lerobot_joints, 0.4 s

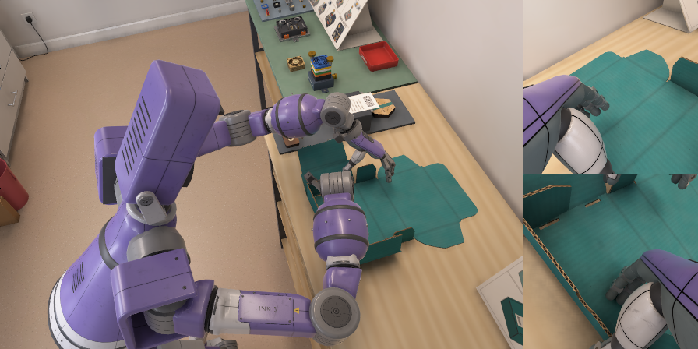R joints 110 29 -78 99 73 -90 51, 497 -49 892, -42 -11 -90, 87 25 -44, 58, tips 15 9 125, 21 81 126, 4 84 125, -13 86 122. L joints 100 22 -50 71 66 -77 21, 646 43 941, -20 -24 -95, -92 39 9, 96, tips 15 16 121, 21 -108 123, 4 -109 124, -12 -110 120. Torso joints 364. Base. Camera 200 -595 1898, 15 62 -77, 93 -34 -10
{"right_j1.pos": 109.7, "right_j2.pos": 29.5, "right_j3.pos": -77.8, "right_j4.pos": 98.5, "right_j5.pos": 72.8, "right_j6.pos": -90.5, "right_j7.pos": 51.2, "right_grip.pos": 61, "right_thumb_x.pos": 15.1, "right_thumb_y.pos": 8.8, "right_thumb_z.pos": 124.9, "right_index_x.pos": 20.7, "right_index_y.pos": 80.5, "right_index_z.pos": 125.9, "right_middle_x.pos": 3.9, "right_middle_y.pos": 83.9, "right_middle_z.pos": 125.1, "right_ring_x.pos": -12.6, "right_ring_y.pos": 86.2, "right_ring_z.pos": 121.8, "left_j1.pos": 100.2, "left_j2.pos": 21.6, "left_j3.pos": -49.9, "left_j4.pos": 71.4, "left_j5.pos": 65.6, "left_j6.pos": -77.0, "left_j7.pos": 20.7, "left_grip.pos": 100, "left_thumb_x.pos": 15.1, "left_thumb_y.pos": 15.7, "left_thumb_z.pos": 120.7, "left_index_x.pos": 20.8, "left_index_y.pos": -107.6, "left_index_z.pos": 122.8, "left_middle_x.pos": 3.8, "left_middle_y.pos": -109.1, "left_middle_z.pos": 123.7, "left_ring_x.pos": -12.4, "left_ring_y.pos": -109.6, "left_ring_z.pos": 120.0, "t1.pos": 364.4, "forward.pos": 0.0, "left.pos": 0.0, "turn_left.pos": 0.0}

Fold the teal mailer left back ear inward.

{"right_j1.pos": 108.8, "right_j2.pos": 28.9, "right_j3.pos": -78.9, "right_j4.pos": 97.0, "right_j5.pos": 73.0, "right_j6.pos": -90.5, "right_j7.pos": 50.4, "right_grip.pos": 77, "right_thumb_x.pos": 15.1, "right_thumb_y.pos": 11.2, "right_thumb_z.pos": 125.3, "right_index_x.pos": 21.7, "right_index_y.pos": 103.7, "right_index_z.pos": 123.1, "right_middle_x.pos": 3.9, "right_middle_y.pos": 94.3, "right_middle_z.pos": 126.5, "right_ring_x.pos": -12.6, "right_ring_y.pos": 86.0, "right_ring_z.pos": 121.9, "left_j1.pos": 96.3, "left_j2.pos": 25.3, "left_j3.pos": -44.6, "left_j4.pos": 70.0, "left_j5.pos": 65.1, "left_j6.pos": -72.3, "left_j7.pos": 42.3, "left_grip.pos": 100, "left_thumb_x.pos": 15.1, "left_thumb_y.pos": 7.0, "left_thumb_z.pos": 122.9, "left_index_x.pos": 20.3, "left_index_y.pos": -103.2, "left_index_z.pos": 124.8, "left_middle_x.pos": 3.8, "left_middle_y.pos": -106.6, "left_middle_z.pos": 124.6, "left_ring_x.pos": -12.5, "left_ring_y.pos": -109.1, "left_ring_z.pos": 120.1, "t1.pos": 363.5, "forward.pos": 0.0, "left.pos": 0.0, "turn_left.pos": 0.0}
